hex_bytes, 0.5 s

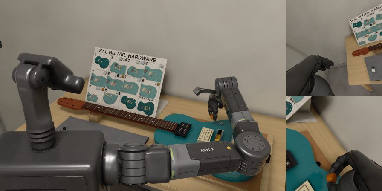R 286 709 1021, 3 100 -2, 4 2 100, 17, tips 14 31 124, 23 63 125, 6 63 126, -10 43 56, -22 42 51. L -527 357 920, 1 100 1, -1 1 -100, 96, tips 15 12 123, 21 -106 124, 4 -106 125, -13 -107 122, -28 -104 102. Base. Camera 817, -1 51 86, 100 2 0

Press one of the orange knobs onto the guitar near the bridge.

64589E918800800800F9B8008008008008008008008008008008008008008008008047FB801800800800000800800800800800800800800800800800800800800800800800800
